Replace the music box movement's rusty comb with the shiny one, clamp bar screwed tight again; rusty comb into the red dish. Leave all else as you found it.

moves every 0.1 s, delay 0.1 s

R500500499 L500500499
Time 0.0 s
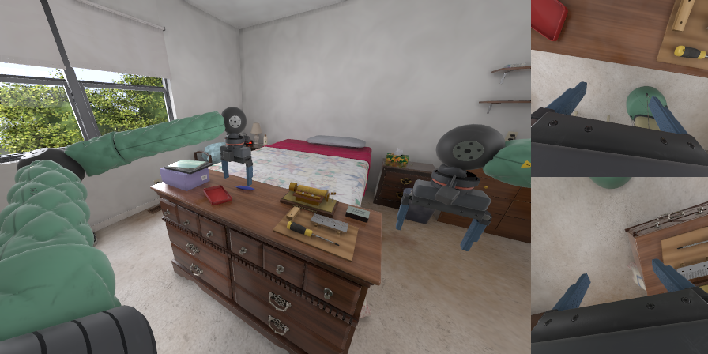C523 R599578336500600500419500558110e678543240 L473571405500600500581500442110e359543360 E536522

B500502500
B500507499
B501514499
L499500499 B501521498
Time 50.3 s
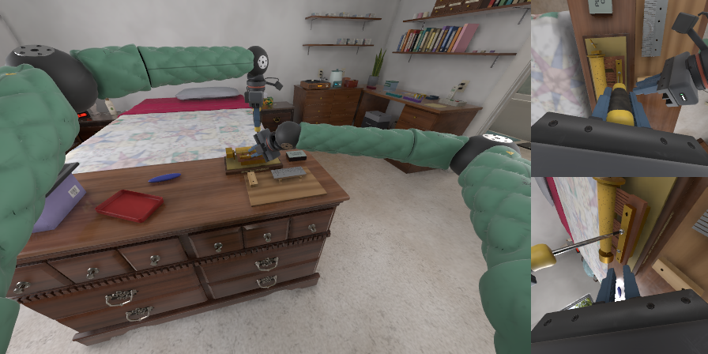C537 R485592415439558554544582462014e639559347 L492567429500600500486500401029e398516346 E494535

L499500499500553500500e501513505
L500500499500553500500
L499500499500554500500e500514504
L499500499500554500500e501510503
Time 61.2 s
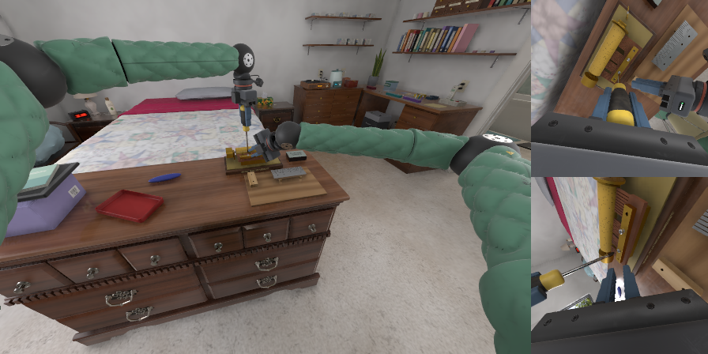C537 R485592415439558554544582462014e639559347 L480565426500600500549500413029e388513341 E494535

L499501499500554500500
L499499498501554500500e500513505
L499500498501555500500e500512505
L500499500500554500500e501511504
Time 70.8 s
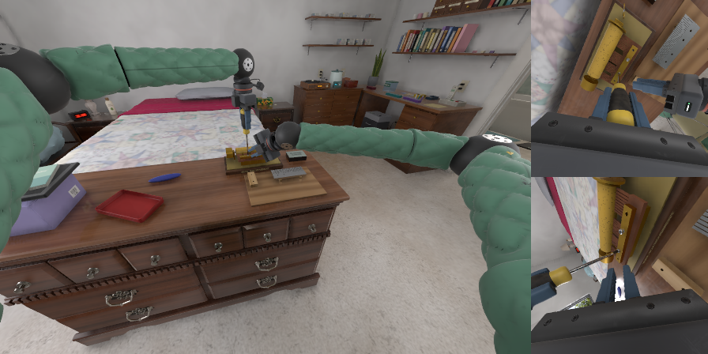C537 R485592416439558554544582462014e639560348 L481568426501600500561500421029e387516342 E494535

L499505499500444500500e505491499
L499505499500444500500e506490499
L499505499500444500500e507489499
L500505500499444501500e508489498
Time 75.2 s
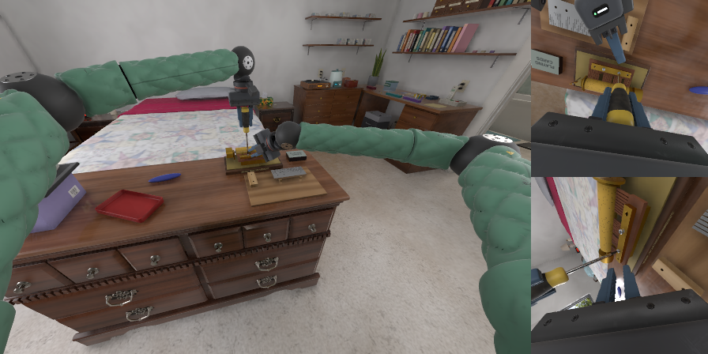C537 R485592415439558554544582462014e639559347 L480567427500600500400500493029e386527344 E494535

L500504499500532500500
L500508499
L499506499
L500505499500496500500
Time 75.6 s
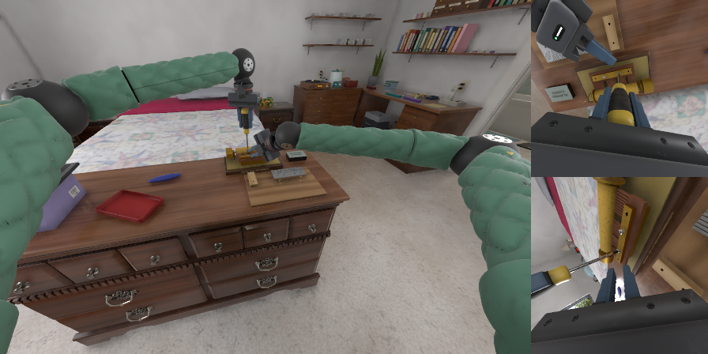C537 R485592416439558554544582462014e639560347 L480569427500600500402500521029e386529345 E494535

L498505498500478499500e502498501
L500505499500457500500e502494499
L499505500499448500500e503495500
L500505498500446500500e503494500
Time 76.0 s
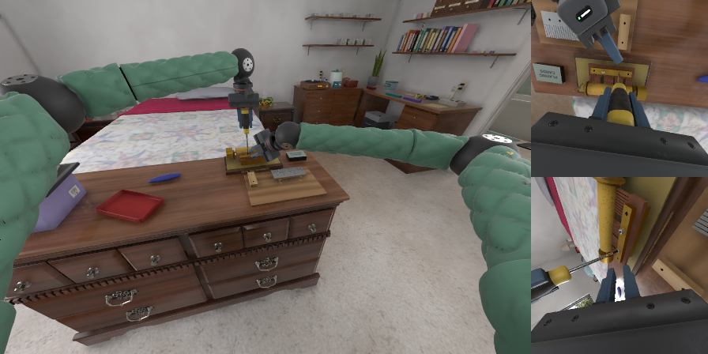C537 R485592416439558554544582462014e639560348 L480568427500600500402500479029e385528345 E494535

L499505499500445500500e502494499
L500505499500444500500e502495499
L500505499500445500500e503495500
L499505499500444500500e502494499
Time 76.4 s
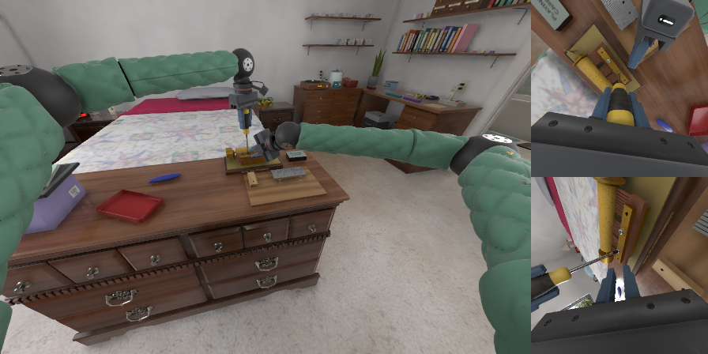C537 R485592416439558554544582462014e639560348 L480568427500600500455500411029e386522343 E494535

L499505499500444500500e503493499
L499505499500444500500e504493500
L500505499500445501500e505493500
L500505499500444501500e505491499
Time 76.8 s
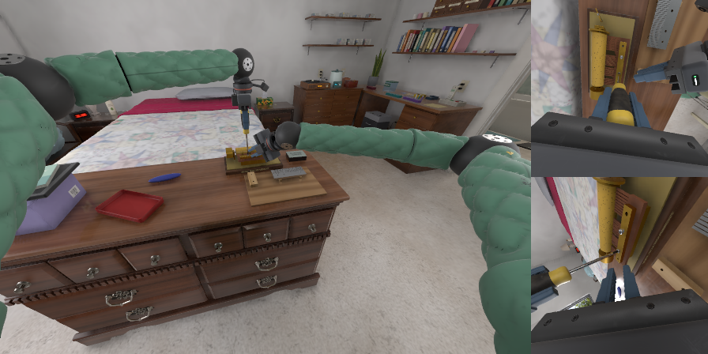C537 R485592416439558554544582462014e639560348 L480568427501600500525499403029e386519342 E494535

L500505499500444501500e506490499
L499505499500445500500e505491499
L499505499500445500500e505491499
L500505499500444501500e506491499
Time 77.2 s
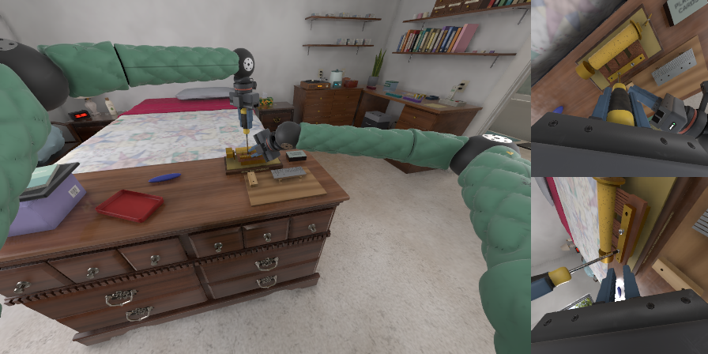C537 R485592416439558554544582462014e639560348 L481568426501600500588499452029e388514341 E494535

L500505499500445501500e507490499
L499505499500445500500e507488498
L499505499500445500500e507489498
L499505499500445500500e508488498
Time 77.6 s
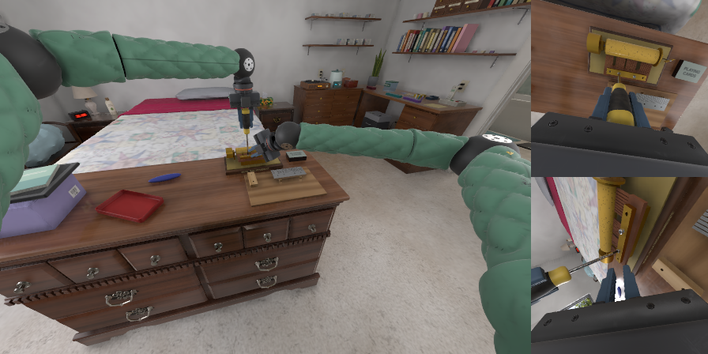C537 R485592416439558554544582462014e639560348 L481568427501600500592499539029e390506339 E494535

L498505500499444500500e509488498
L498505500499444500500e510488498
L500505498500446501500e510488498
L500505498500449501500e510488498
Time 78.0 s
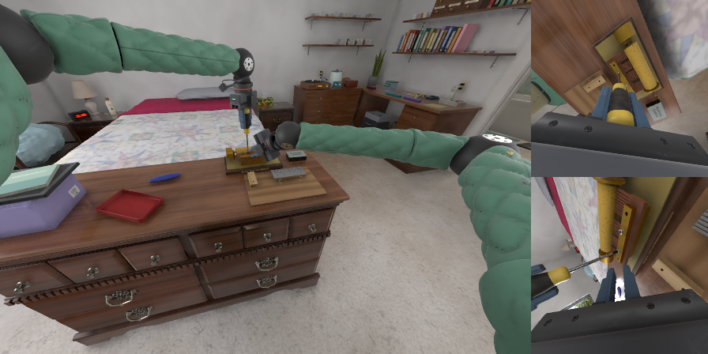C537 R485592416439558554544582462014e639560348 L481568427501600500544500590029e392501337 E494535

L499505498500467500500e508494501
L499505500499487500500
hold
L499505498500499500500
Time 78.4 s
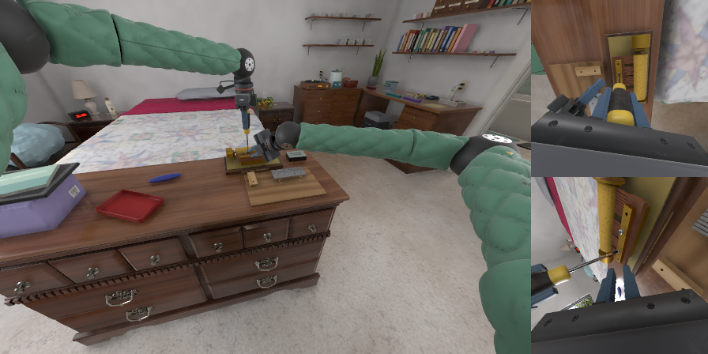C537 R485592416439558554544582462014e639560348 L481568427500600500507500600029e394497336 E494535

hold
hold
L499500500499502500500
L499496500499505500500
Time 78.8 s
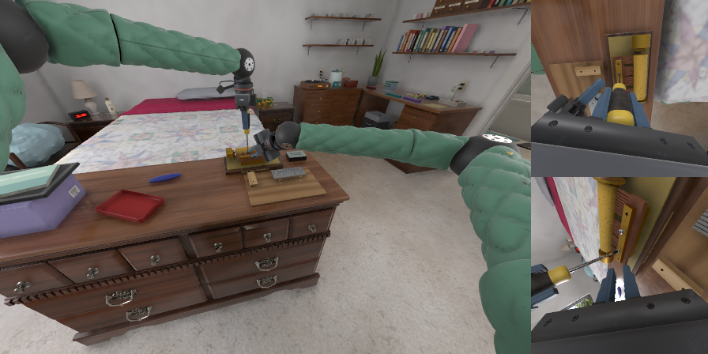C537 R485592416439558554544582462014e639560348 L481568427500600500507499600029e394497336 E494535

hold
L499496497501505500500
L500499497501522500500e499507504
L500500499500542500500
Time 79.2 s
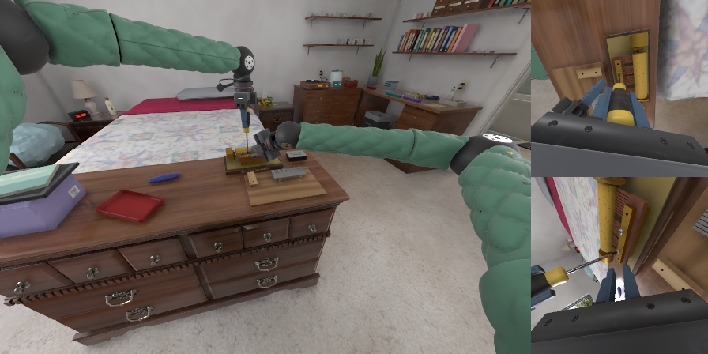C537 R485592415439558554544582462014e639559347 L481567427500600500518500598029e394497336 E494535

L499500499500551500500e496519509
L499500499500553500500
L499499499500554500500e496518507
L499501498500553500500
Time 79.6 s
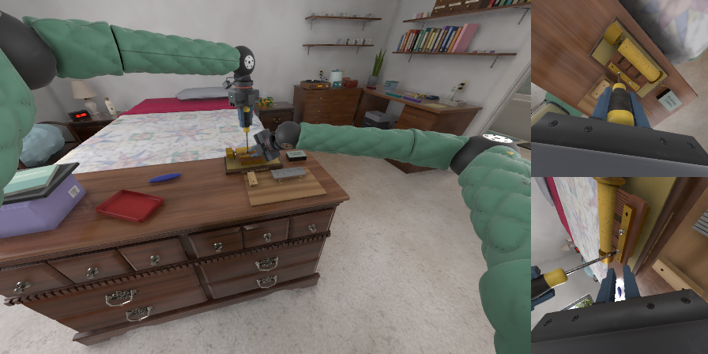C537 R485592415439558554544582462014e639559347 L481567427500600500581500559029e391504338 E494535

L500500498500553500500e497516506
L499501499500553500500
L500499499500553500500e498515505
L499500499500554500500
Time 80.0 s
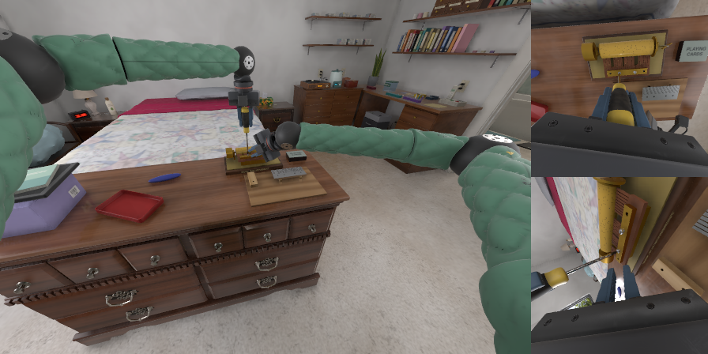C537 R485592416439558554544582462014e639559347 L481567426500600500599500483029e389510340 E494535

L499500499500554500500e499514505
L498501499500553500500
L500499499500553500500e500514505
L500500499500553500500e500512504
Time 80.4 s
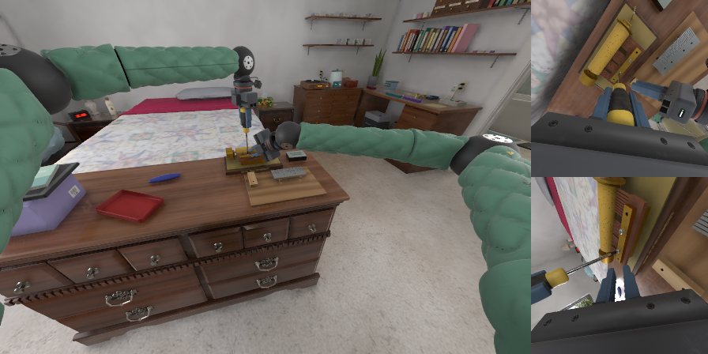C537 R485592415439558554544582462014e639559347 L480567426500600500556500417029e387516341 E494535

L500500499500553500500
L499500499500554500500e500513504
L499500498501554500500
L499500497501554500500e499513504
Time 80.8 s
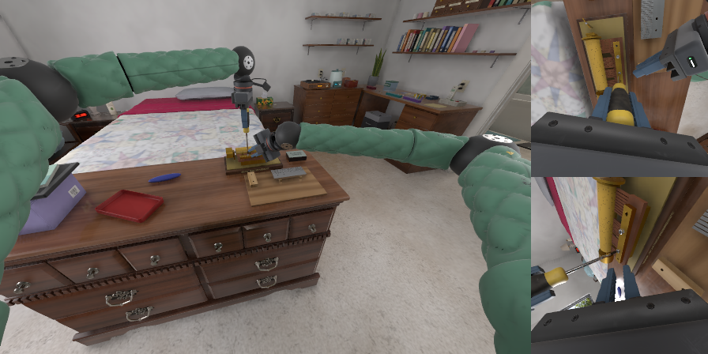C537 R485592415439558554544582462014e639559347 L480567426500600500480500402029e387520343 E494535

L499500499500554500500e501511504
L500499500500554500500
L500500499500554500500e502511504
L499501499500553500500
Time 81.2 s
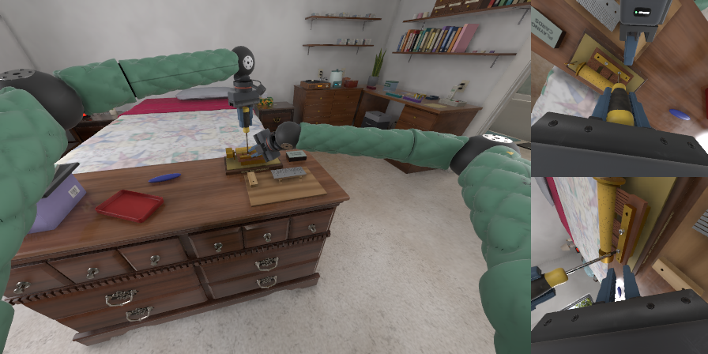C537 R485592415439558554544582462014e639559347 L480567426500600500416500446029e386525344 E494535

L500499500500554500500e502509503
L500501499500550500500
L500504499500531500500
L499508499500510500500
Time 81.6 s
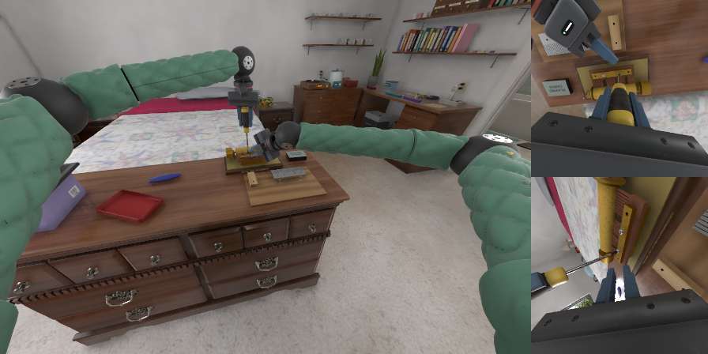C537 R485592415439558554544582462014e639559347 L480568426500600500402500518029e386529345 E494535

L500506499
L500505499500497500500
L500505499500478500500e502497500
L498505498500457499500e500495499
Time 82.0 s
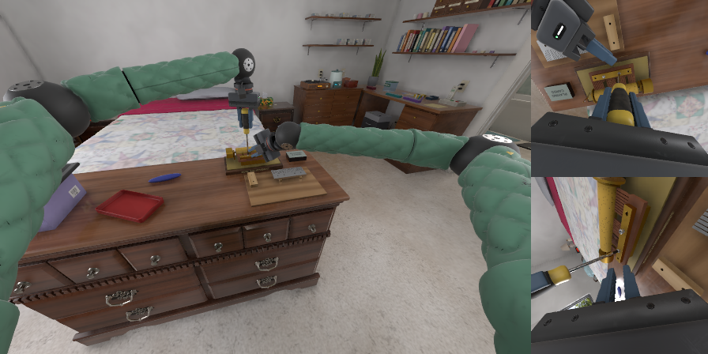C537 R485592416439558554544582462014e639560348 L480568427500600500401500516029e386530345 E494535

L498505498500447499500e501496500
L500505499500444500500e502495499
L501505500499445501500e505494500
L500505499500444500500e503495500
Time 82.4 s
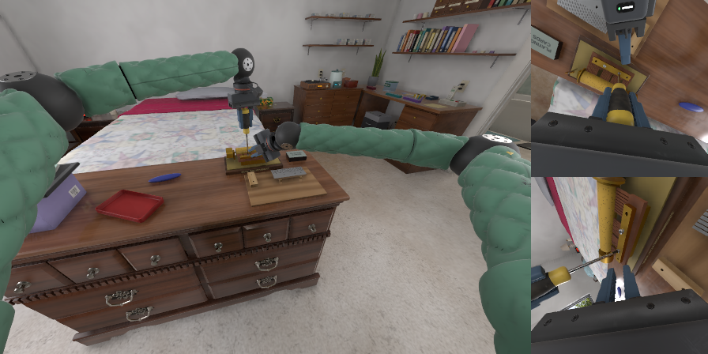C537 R485592416439558554544582462014e639560348 L480568427500600500418500443029e386526344 E494535

L500505498501445500500e501495499
L500505498501444500500e501495499
L500505499500444500500e503493499
L500505499500445500500e503493499
